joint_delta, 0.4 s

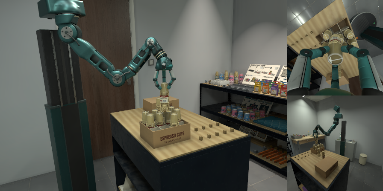R joints -50 37 102 -23 -104 -156, 425 348 334, 0 0 -100, -97 -23 0, 37, tips 0 -26 152, 23 13 152, -24 14 152. Torso joints 826. Base. Camera 1177 -470 534, -73 65 -22, 67 74 -5

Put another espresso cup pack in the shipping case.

R540440475524587511485t500512495i484491493m516491493 B500500500
